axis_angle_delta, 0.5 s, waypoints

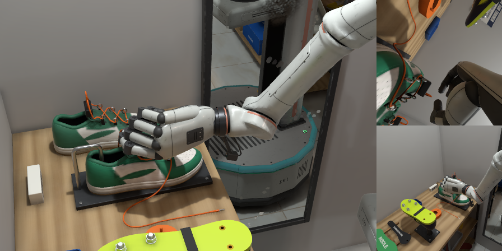R 702 -223 173, 83 -55 -5, 56 83 5, 8, tips 24 45 155, 25 88 157, 9 61 105, -14 57 94, -30 55 85. Base. Camera 624 727 918, -5 -78 -62, -100 6 0

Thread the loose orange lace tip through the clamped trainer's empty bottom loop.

position: -5.1 3.3 1.4; rotation: 0.46 0.82 0.33 19.4; thumb: 0.0 0.0 0.0; index: 0.0 -0.1 0.0; middle: 0.0 0.0 0.1; ring: 0.0 0.0 0.0; little: 0.0 0.0 0.0
base: 0.0 0.0 0.0
